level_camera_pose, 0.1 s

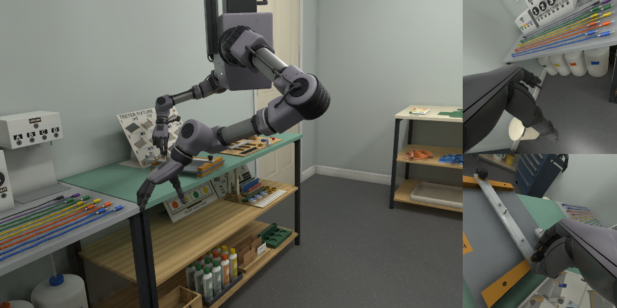R -353 465 1845, -1 100 0, 1 0 -100, 28, tips 14 25 124, 22 68 125, 5 69 125, -11 40 66, -27 38 59. L -213 408 1017, 0 100 0, 99 0 17, 96, tips 15 12 123, 26 -105 124, 5 -106 125, -16 -106 122, -40 -102 103. Base. Camera 541, -1 26 97, 100 4 0
R412616711499600500501500400028t500500500i500500500m500500500r500500500l500500500 L447602504500600500599500517096t500500500i500500500m500500500r500500500l500500500 B500500500

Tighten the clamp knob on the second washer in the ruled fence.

R412616711500600500535500406028i500499500
